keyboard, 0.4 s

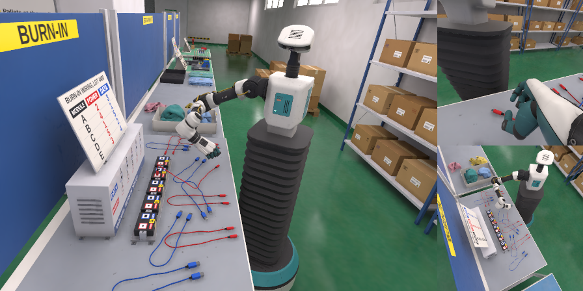R 21 675 1248, 29 85 44, 84 0 -54, 10, tips 17 29 107, 18 65 108, 7 43 74, -10 40 66, -21 39 60. Base. Camera 1619, 3 44 90, 100 -8 0

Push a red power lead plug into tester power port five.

> d11 f47 s3 i1 x1
